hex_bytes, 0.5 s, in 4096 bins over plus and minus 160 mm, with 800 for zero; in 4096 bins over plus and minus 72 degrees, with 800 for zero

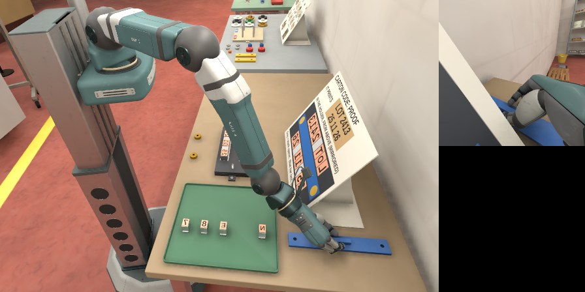R 269 646 396, 75 66 9, 12 0 -99, 9, tips 15 30 124, 15 64 126, 6 43 74. Base. Camera 671, -3 63 77, 100 5 0

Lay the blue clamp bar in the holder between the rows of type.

7EF7FE80B800800800F4B8048458008057B17FF800800800800800800
